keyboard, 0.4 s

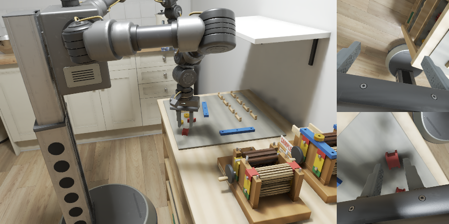R 44 520 888, 0 100 0, -96 0 27, 37. L 19 354 1442, 0 100 0, 32 0 -95, 110. Base. Camera 575, -2 46 89, 100 5 0

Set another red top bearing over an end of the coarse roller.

R> f11 s1
